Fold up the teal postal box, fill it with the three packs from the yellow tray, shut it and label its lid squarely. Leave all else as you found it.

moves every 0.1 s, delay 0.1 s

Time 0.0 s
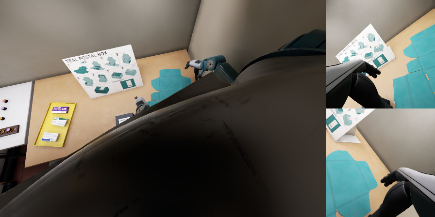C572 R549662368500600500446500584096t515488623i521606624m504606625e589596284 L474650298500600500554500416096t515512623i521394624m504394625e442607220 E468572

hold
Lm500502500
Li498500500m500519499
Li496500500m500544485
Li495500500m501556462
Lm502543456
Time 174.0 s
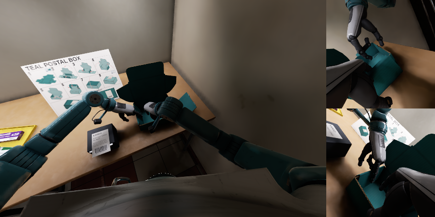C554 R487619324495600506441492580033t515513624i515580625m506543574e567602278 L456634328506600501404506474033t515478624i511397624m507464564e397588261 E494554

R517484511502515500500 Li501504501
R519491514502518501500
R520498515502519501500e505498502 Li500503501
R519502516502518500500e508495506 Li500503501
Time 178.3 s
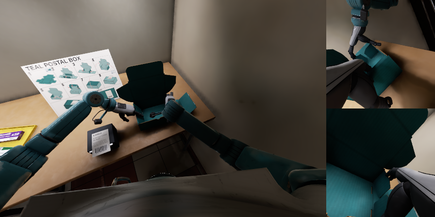C554 R509630343501599517507483598096t514467609i521627610m504627611e568605274 L456634328506600501404506474034t515478624i510394622m507465564e397588261 E494554

hold
R500503501i499495503
Rt501503502 Li500503501m500500501
R501503502e502498504
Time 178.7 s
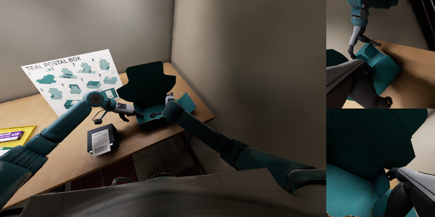C554 R509630343501599517507483598096t514468610i521626610m504626612e568605274 L456634328506600501404506474035t515478624i510391622m507466563e397588261 E494554

hold
hold
R501503502
R502503503 Li500502501m500500501
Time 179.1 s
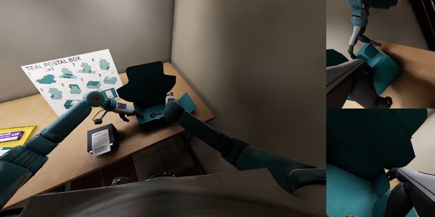C554 R509630343501599517507483598096t515468610i521626610m504626612e569604275 L457634328506600501404506474035t515478624i510391622m507466563e397588261 E494554

hold
hold
R502503502 Li500504501
hold
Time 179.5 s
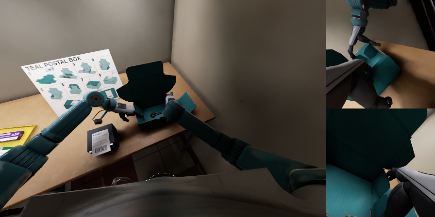C554 R509630344501599517507483598096t515468610i522626610m504626612e569604275 L456634328506600501404506474035t515478624i510391622m507466563e397588262 E494554

Li500503501
hold
hold
R501504501498501500500
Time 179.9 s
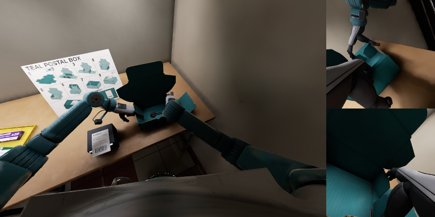C554 R509630344501599517507483598096t515468610i522626610m504626612e569604275 L456635328505600501404505474035t515478624i510391621m507466564e397588261 E494554

R501505500497501500500
R501506499496501500500
R501507498495500500500 Li501503501
R501508497495500500500
R500508497495501500500
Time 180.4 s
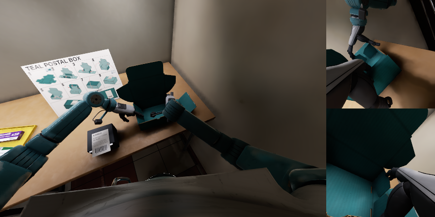C554 R509630343500599515506485599096t515469611i522628609m504628611e569604275 L456635328505600501404505474035t515478624i510392621m507466564e397588261 E494554

R500509496t500502502i498492505m501496502
R500509496t500502502i498490506 Lm500500501
R501509497495500499500t500503501m501495502
Rt500502501i499488507
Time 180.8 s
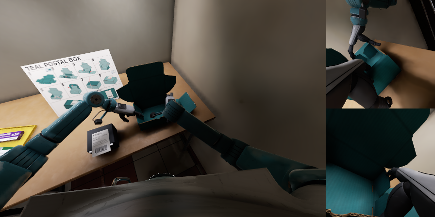C554 R509631342500599515507485599096t515471613i521629608m504627611e568604274 L456635328505600501404505474034t515478624i510392622m507466564e397588261 E494554

Rt500502501i499487507m502495502 Li501503501
Rt500502501
Rt500502501i499486507m502495502
Rt500503502i499486508
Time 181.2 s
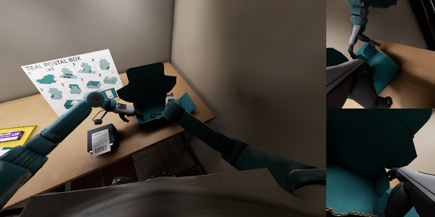C554 R509630342500599516507484599096t515472613i521627609m504625612e569604274 L456635328505600501404505474034t515478624i510393622m507466564e397588261 E494554

R501509499
Rt500504502i499486508
Rt500504502i499484508m501495502 L500501502500498499500t501497499i505518505m499490510
R501510498i499483508 L501500503501492498500t502483496i505532506m499491509
